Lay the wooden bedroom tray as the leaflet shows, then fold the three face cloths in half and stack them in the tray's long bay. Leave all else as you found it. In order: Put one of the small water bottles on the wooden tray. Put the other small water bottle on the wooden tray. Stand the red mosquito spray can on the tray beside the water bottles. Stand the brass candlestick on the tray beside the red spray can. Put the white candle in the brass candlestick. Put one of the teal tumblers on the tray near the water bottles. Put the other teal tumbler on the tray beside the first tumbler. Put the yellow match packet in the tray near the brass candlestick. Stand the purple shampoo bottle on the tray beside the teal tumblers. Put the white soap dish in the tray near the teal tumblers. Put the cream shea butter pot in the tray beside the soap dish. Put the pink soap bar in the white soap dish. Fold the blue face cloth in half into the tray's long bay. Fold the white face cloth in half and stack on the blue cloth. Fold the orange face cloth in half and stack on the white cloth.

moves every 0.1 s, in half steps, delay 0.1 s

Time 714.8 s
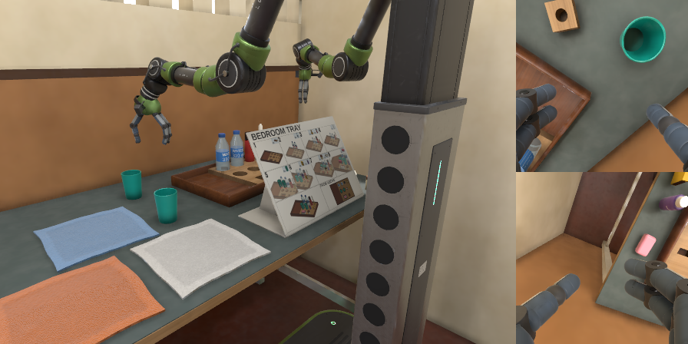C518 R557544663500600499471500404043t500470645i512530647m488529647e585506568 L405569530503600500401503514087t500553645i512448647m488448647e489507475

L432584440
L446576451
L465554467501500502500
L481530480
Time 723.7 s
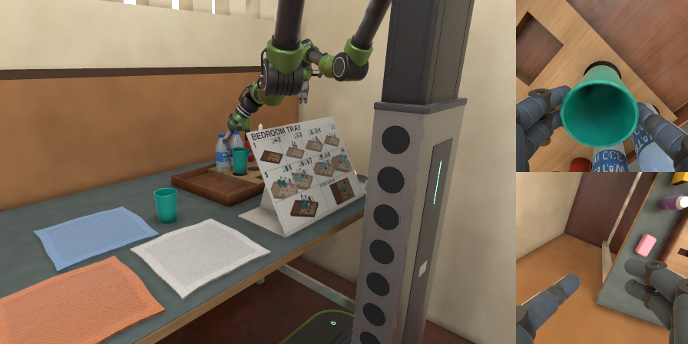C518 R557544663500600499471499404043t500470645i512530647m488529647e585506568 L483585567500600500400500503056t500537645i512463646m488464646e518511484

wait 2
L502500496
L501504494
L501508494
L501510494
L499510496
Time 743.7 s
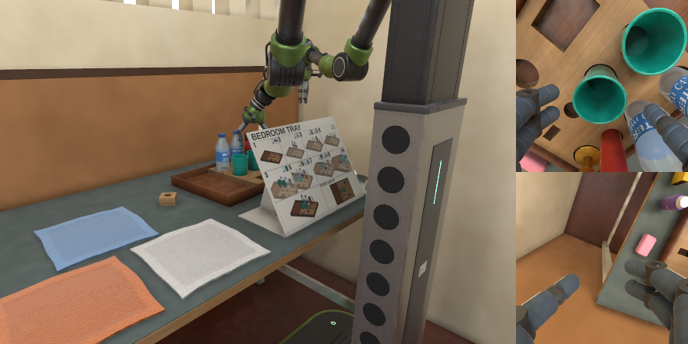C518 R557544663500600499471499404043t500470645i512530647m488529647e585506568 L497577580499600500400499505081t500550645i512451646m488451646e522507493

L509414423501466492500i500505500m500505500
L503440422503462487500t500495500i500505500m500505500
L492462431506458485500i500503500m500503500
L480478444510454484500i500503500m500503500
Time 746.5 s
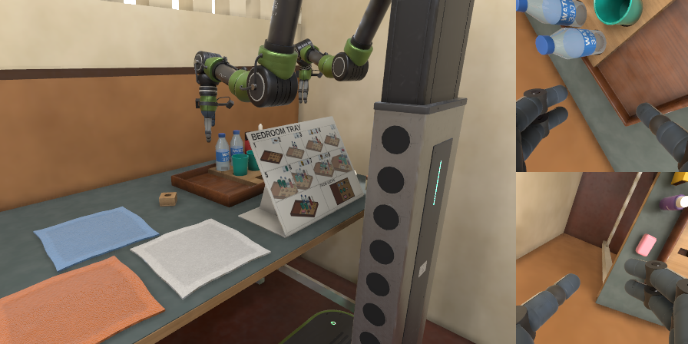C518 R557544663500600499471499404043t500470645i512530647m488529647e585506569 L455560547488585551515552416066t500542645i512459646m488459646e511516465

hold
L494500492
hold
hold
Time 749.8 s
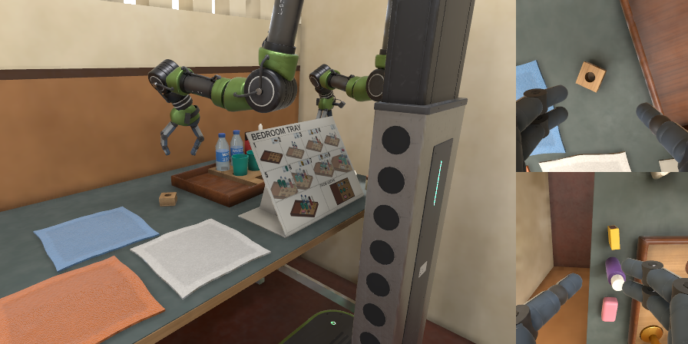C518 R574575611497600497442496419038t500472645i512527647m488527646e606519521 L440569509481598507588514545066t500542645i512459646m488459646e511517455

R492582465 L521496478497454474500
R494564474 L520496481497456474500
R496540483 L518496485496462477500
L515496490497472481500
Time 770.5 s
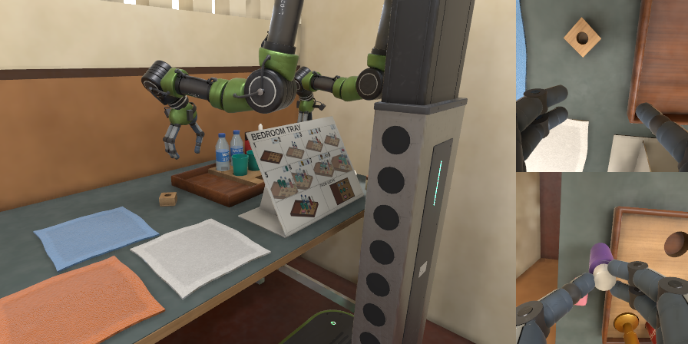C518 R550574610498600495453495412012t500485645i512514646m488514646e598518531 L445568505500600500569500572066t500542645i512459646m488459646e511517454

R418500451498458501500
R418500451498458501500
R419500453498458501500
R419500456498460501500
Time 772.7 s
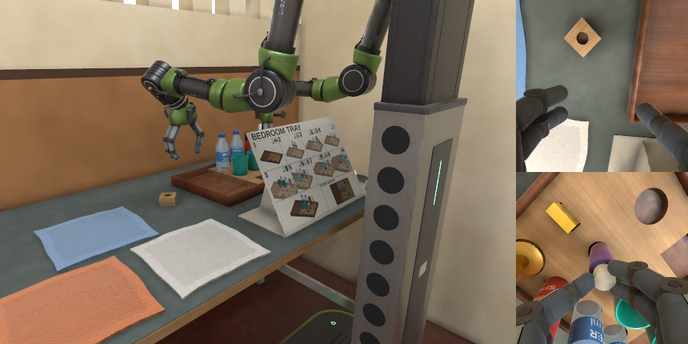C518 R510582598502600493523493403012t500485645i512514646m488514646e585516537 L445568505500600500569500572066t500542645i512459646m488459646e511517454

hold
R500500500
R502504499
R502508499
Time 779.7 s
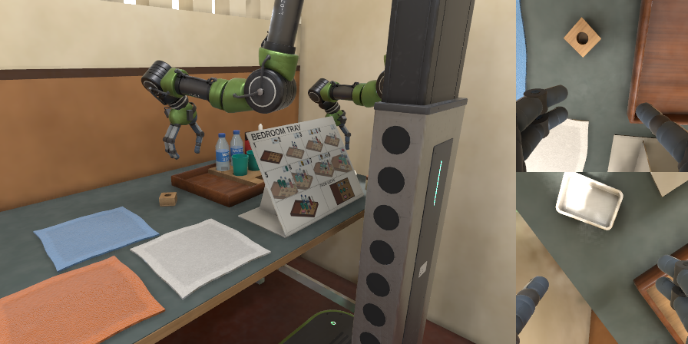C518 R581585584500599489403497475106t500438645i512561647m488560647e612518513 L445568505500600500569500572066t500542645i512459646m488459646e511517454

R537520438495546497500
R536528437496544498500
R533534436496540498500
R522542442499532498500
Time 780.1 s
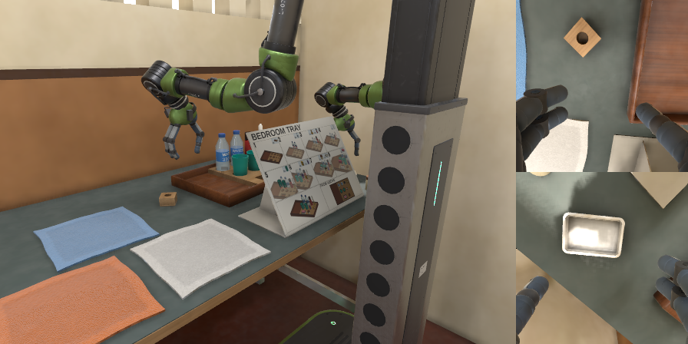C518 R587590573498599487400498502106t500438645i512561647m488560647e614517508 L445568505500600500569500572066t500542645i512459646m488459646e511517454

R513542456499522498500
R505532472499514498500
hold
R501508494
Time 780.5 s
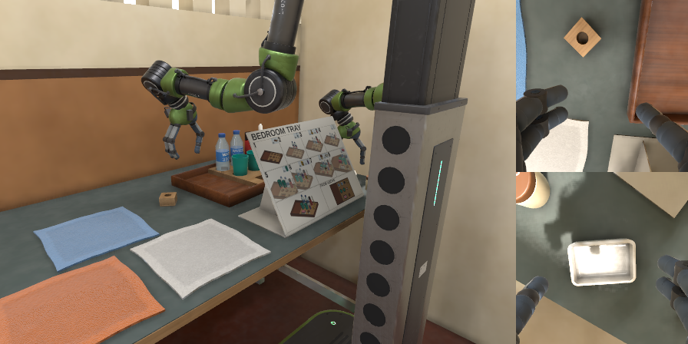C518 R588595567497599486401499512106t500438645i512561647m488560647e615517506 L445568505500600500569500572066t500542645i512459646m488459646e510517454

hold
R502500499
hold
R502502499t500503500i500496500m500497500
R502514499501500502500t500504501i500497501
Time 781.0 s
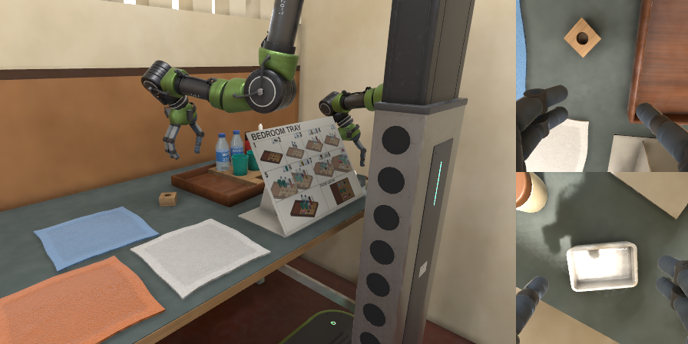C518 R588595567497599486401499512106t500438645i512561647m488560647e615517506 L445568505500600500569500572066t500542645i512459646m488459646e510517454

R502530499t500503500i500497500
R502540499t500505501i500497501m500496501
R500542497t500509501i500493501m500493501
R500538497t500499500i500500499m500501500
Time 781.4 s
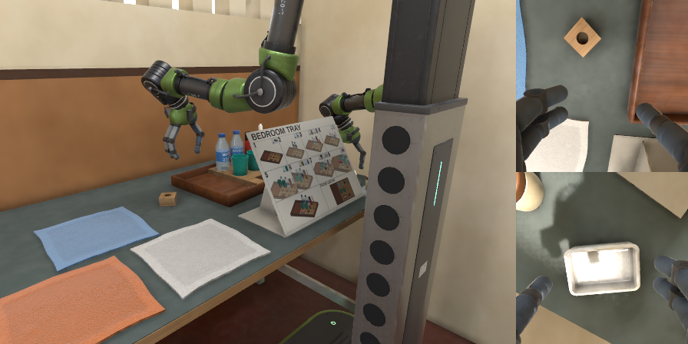C518 R588601567497599486401498512094t500444646i512556648m488555647e615517507 L445568505500600500569500572066t500542645i512459646m488459646e510517454

R500532497t500497499i500501499m500502499
R502526499
R502518499
hold
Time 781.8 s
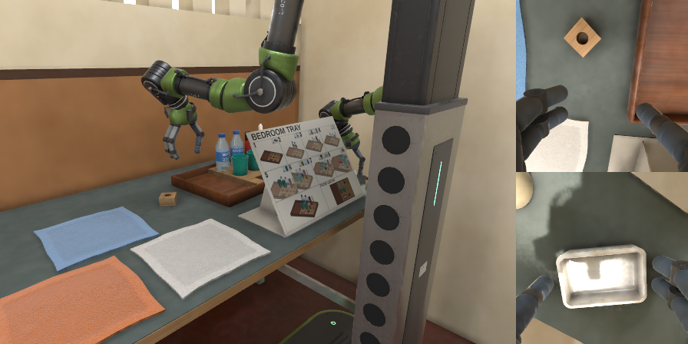C518 R588605567497599486401498512098t500442645i512557647m488557646e614517508 L445568505500600500569500572066t500542645i512459646m488459646e510517454

hold
hold
R502500499
Rt500505500i500495500m500494500
hold
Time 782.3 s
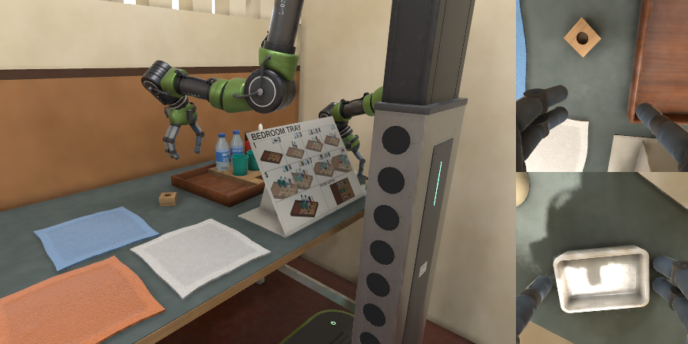C518 R588606567497599487401498512097t500442645i512556647m488557646e614517508 L445568505500600500569500572066t500542645i512459646m488459646e510517454

Rt500505500i500495500m500494500
Rt500505500i500495500m500494500
Rt500505500i500495500m500494500
Rt500505500i500495500m500494500
Rt500505500i500495500m500499500
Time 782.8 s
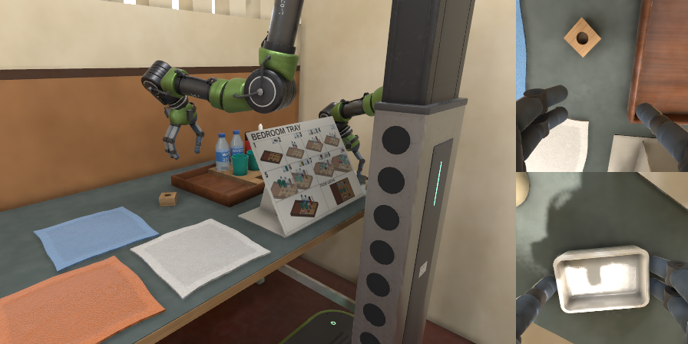C518 R588606567497599487401498512082t500450645i512548646m488549646e614517508 L445568505500600500569500572066t500542645i512459646m488459646e510517454

Rt500501500i500499500
Rt500507500i500496500m500495500
Rt500513500i500491500m500489500
Rt500518499i500487500m500485500
Ri500487500
Rt500517499i500486500m500485500
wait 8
R500500500
hold
hold
hold
R502496499
R502490499
R503476500500498500500
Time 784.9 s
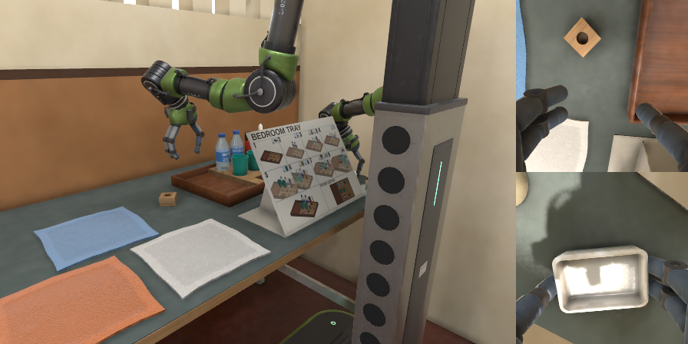C518 R588605567496599487401498512079t500452645i512548647m488547647e614517508 L445568505500600500569500572066t500542645i512459646m488459646e510517454

R502460506500496500500
R499440511500494500500
R493428519500490500500
R479432528500486500500
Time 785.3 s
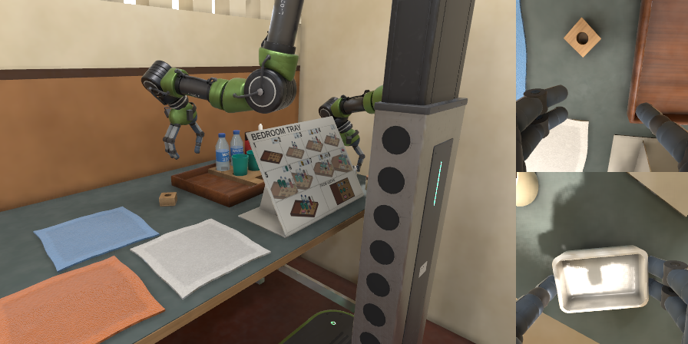C518 R588598569497599487400498509079t500452645i512548647m488547647e615517507 L445568505500600500569500572066t500542645i512459646m488459646e510517454

R464446538500480500500
R447464549500476500500
R435478556500472503500
R429488562498470501500
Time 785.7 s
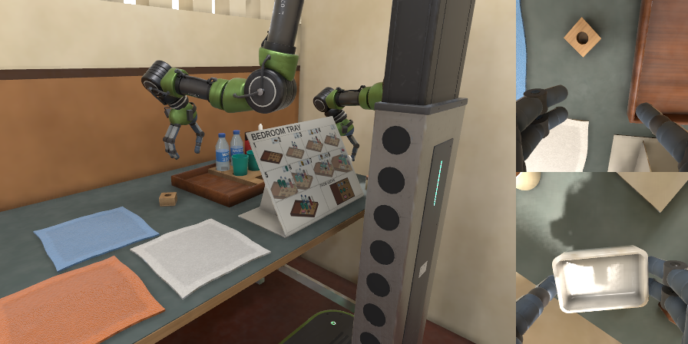C518 R580591577498599486400498496079t500452645i512548647m488547647e612518513 L445568505500600500569500572066t500542645i512459646m488459646e510517454

R425492563500470500500
R420494561500470500500
R421494555501472502500
R418494539501470502500
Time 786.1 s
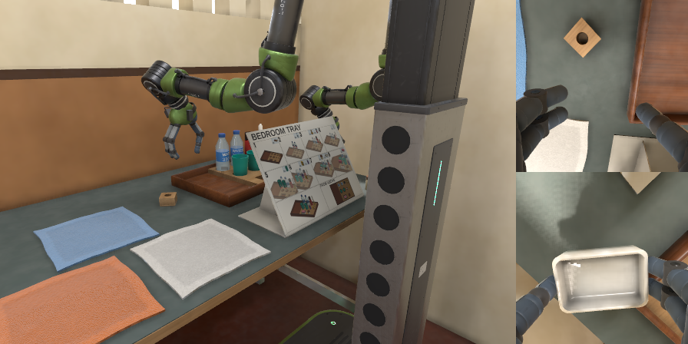C518 R568590586501599486402498480079t500452645i512548647m488547647e605519524 L445568505500600500569500572066t500542645i512459646m488459646e511517454

R417494519501470502500
R417496494500468500500
R415498472500468500500
R413498458501468502500
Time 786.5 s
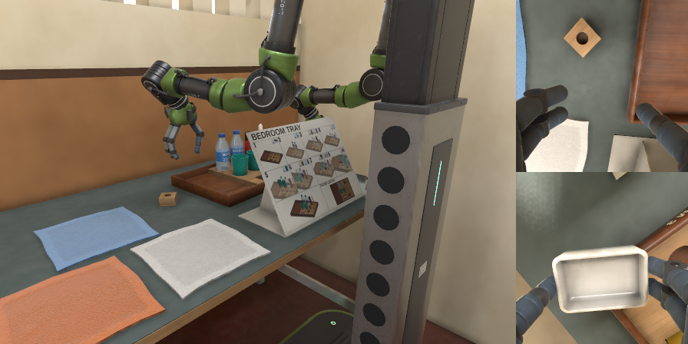C518 R555590586503599486407498464079t500452645i512548647m488547647e599519529 L445568505500600500569500572066t500542645i512459646m488459646e511517454

R414498449501468502500
R413498448500468503500
R413498445498468501500
R413500445498468501500
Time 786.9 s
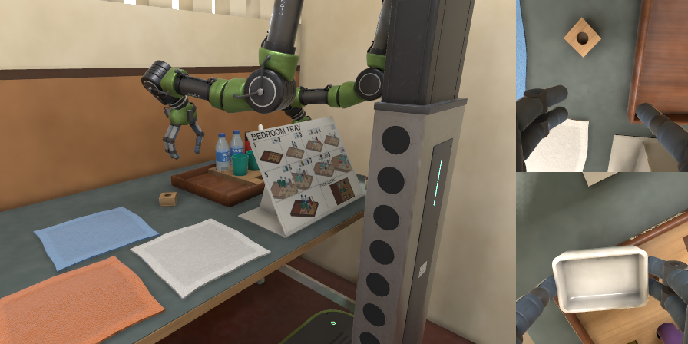C518 R541590578505599487414498449079t500452645i512548647m488547647e595518530 L445568505500600500569500572066t500542645i512459646m488459646e511517454

R413498445498468501500
R413500445500468500500
R413498445500468500500
R416500445500468500500
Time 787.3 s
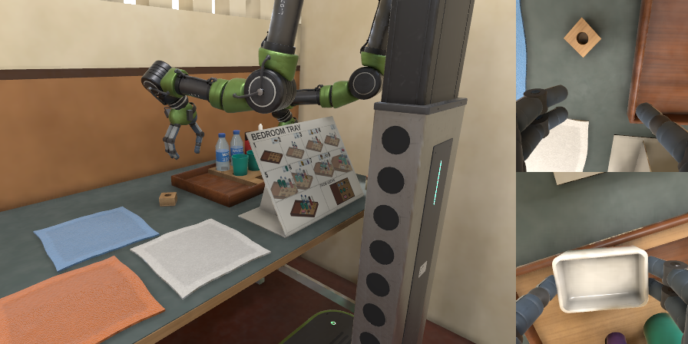C518 R527590570508599489424498435079t500452645i512548647m488547647e589517531 L445568505500600500569500572066t500542645i512459646m488459646e511517454

R417502447498468501500
R423514447498474501500
R427526449500480503500
R440534456
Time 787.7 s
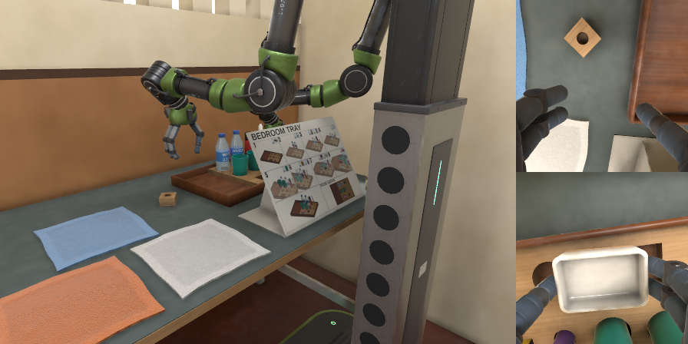C518 R517592563509599489433498426079t500452645i512548647m488547647e580515531 L445568505500600500569500572066t500542645i512459646m488459646e511517454

R456532466
R475522479
hold
hold
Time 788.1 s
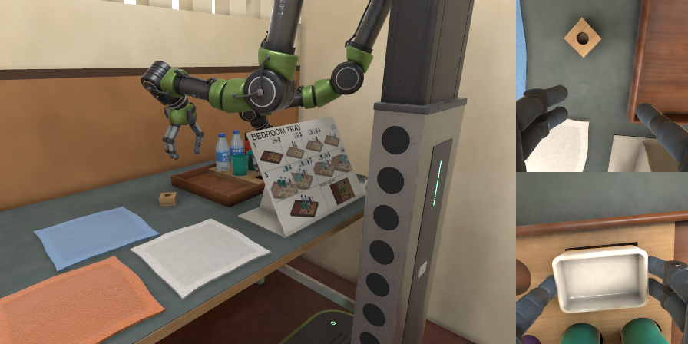C518 R511597558509599490435498424079t500452645i512548647m488547647e574514531 L445568505500600500569500572066t500542645i512459646m488459646e511517454

R502500499
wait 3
R501502502
R501506502
R501508502
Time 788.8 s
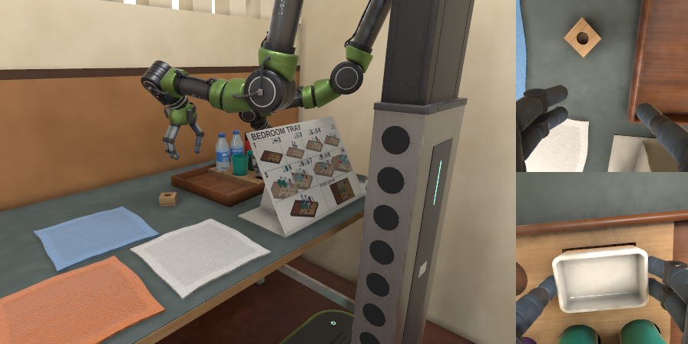C518 R511597558509599490435498424079t500452645i512548647m488547647e574514532 L445568505500600500569500572066t500542645i512459646m488459646e511517454

R503510500
R503510500
R503510500
R503510500
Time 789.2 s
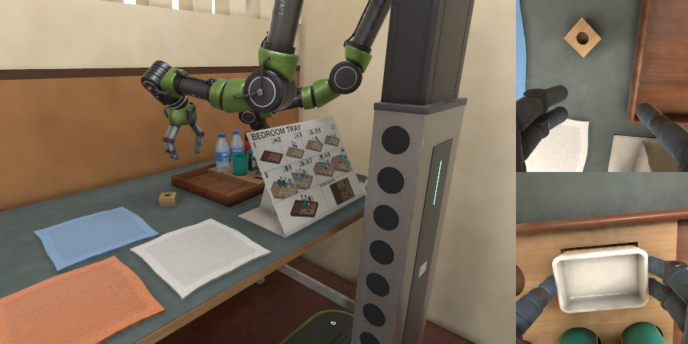C518 R510599559508599490435498424079t500452645i512548647m488547647e573513532 L445568505500600500569500572066t500542645i512459646m488459646e511517454

R503510500
R503510500
R503510500
R502510499
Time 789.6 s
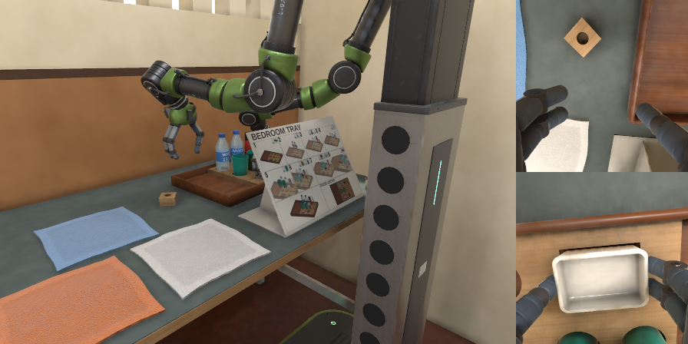C518 R511601559509599490435498424079t500452645i512548647m488547647e572513532 L445568505500600500569500572066t500542645i512459646m488459646e511517454

R502510499
R502510499
R503510500
R503510500
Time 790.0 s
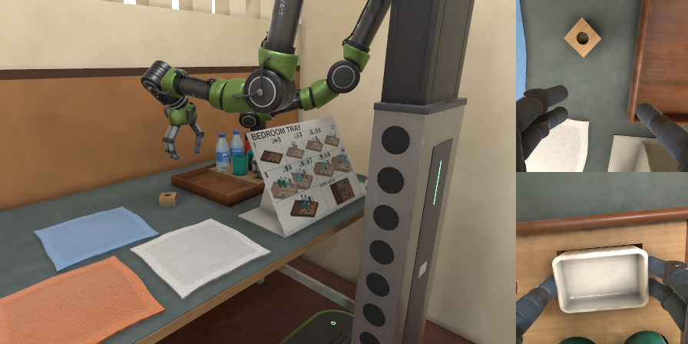C518 R511603559509599490435498424079t500452645i512548647m488547647e572513532 L445568505500600500569500572066t500542645i512459646m488459646e511517454

R503508500
R503498500
hold
hold
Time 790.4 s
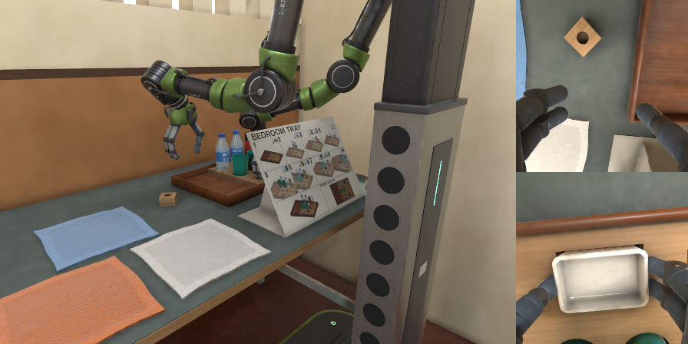C518 R511603559508599490435498424079t500452645i512548647m488547647e571513532 L445568505500600500569500572066t500542645i512459646m488459646e511517454

hold
hold
hold
Rt500509500i500493500m500492500
Rt500501500i500500501m500500501
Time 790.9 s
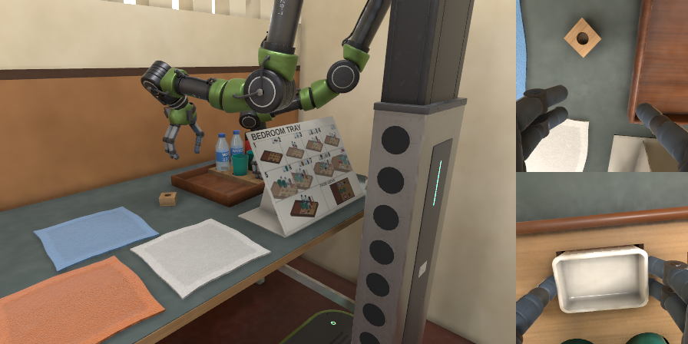C518 R511603559509599490435498424079t500452645i512548647m488548647e572513532 L445568505500600500569500572066t500542645i512459646m488459646e511517454

Rt500498500i500502500m500502500
Rt500497500i500503500m500503500
Rt500496500i500503500m500503500
Rt500492500i500507500m500507500
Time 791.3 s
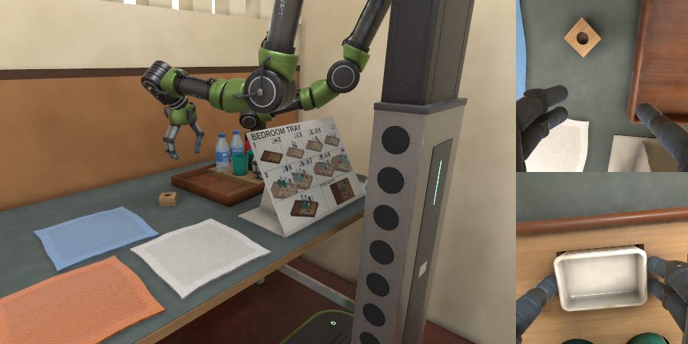C518 R511603559509599490435498424086t500448645i512551647m488551647e572513532 L445568505500600500569500572066t500542645i512459646m488459646e511517454

Rt500494500i500505500m500506500
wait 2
R502500499
R502494499
R502484499
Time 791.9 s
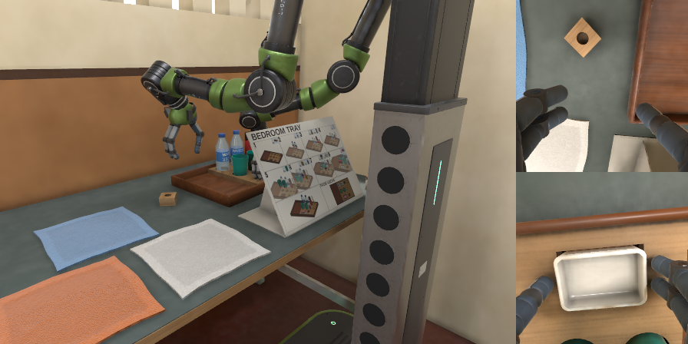C518 R511603559509599490435498424096t500443645i512555647m488556647e572513532 L445568505500600500569500572066t500542645i512459646m488459646e511517454

R502470499
R503456500
R504454499
hold
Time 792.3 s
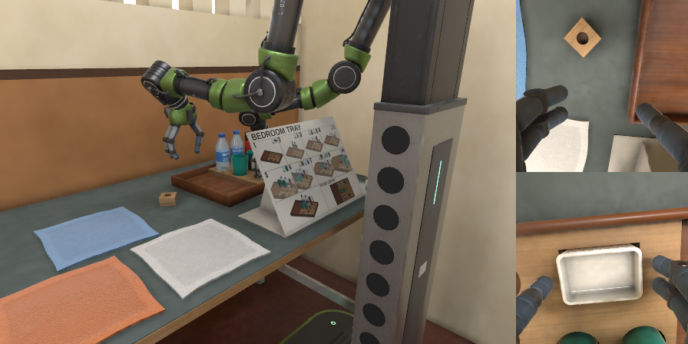C518 R510598559508599490435498424096t500443645i512555647m488556647e574514532 L445568505500600500569500572066t500542645i512459646m488459646e511517454

R503482500
hold
hold
hold
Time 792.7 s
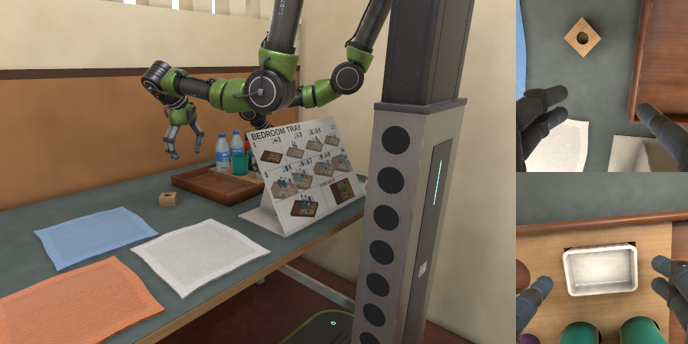C518 R511595559508599490435498424096t500443645i512555647m488556647e575514531 L445568505500600500569500572066t500542645i512459646m488459646e511517454

hold
R519492510500504500500t500509500i500493499m500492499
R538484521500510500500t500502501i500500499m500499500
R565474534503518500500t500508500i500496500m500495500
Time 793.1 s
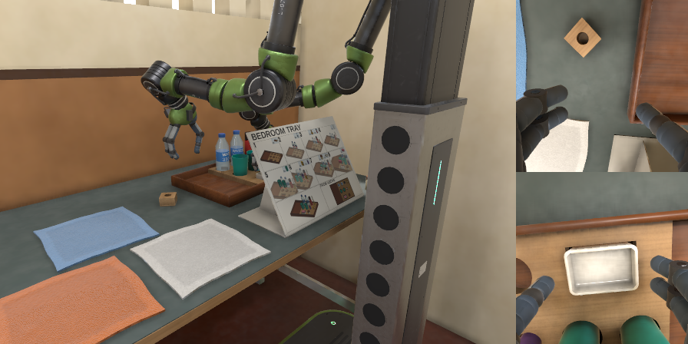C518 R513594560508599489433498426088t500447646i512552646m488553647e576514531 L445568505500600500569500572066t500542645i512459646m488459646e511517454

R585468546504526502500i500495500m500495500
R602466553504530502500t500504500i500495500m500495500
R607470557504532502500t500504500i500495500m500495500
R610476557504534502500t500503500i500498500m500498500
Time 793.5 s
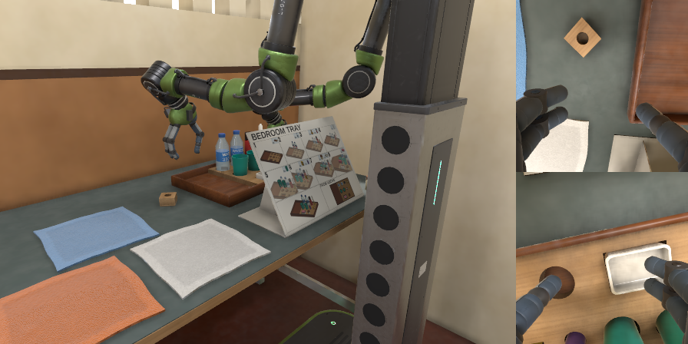C518 R526590567506599490424498436080t500452646i512548647m488548647e588517531 L445568505500600500569500572066t500542645i512459646m488459646e511517454

R610484557501536502500t500510499i500494500m500493500
R611490556501536502500t500502500i500498500m500498500
R613494557501536502500t500499500
R614498556501536502500
